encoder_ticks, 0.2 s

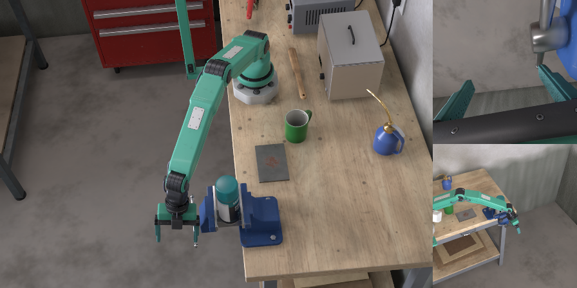R joints 26 58 57 48 -24, 624 -298 50, 27 -13 -95, 4 99 -13, 100. Camera 1437 -114 1564, -61 -2 -80, 6 100 -7
2339,2708,2693,2590,1771,100

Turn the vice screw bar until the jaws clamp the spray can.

2351,2598,2845,2514,1764,100
